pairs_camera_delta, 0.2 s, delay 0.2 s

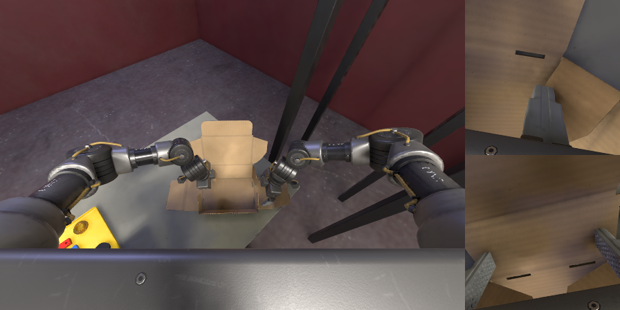R 139 166 790, -25 55 80, 2 83 -56, 109. L -104 113 799, 14 32 94, -6 -94 33, 0. Base. Head 0 56. Camera 764, 0 -56 -83

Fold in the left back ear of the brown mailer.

R: position x=+0 y=+5 z=+7 rotation rx=-0.2 ry=+0.0 rz=-0.1 grip=+1 | L: position x=+3 y=-2 z=+5 rotation rx=-0.4 ry=-0.8 rz=+0.7 grip=+1 | base forward=+0 left=+0 turn_left=+0.0 | head pan=-0.1 tilt=+0.0
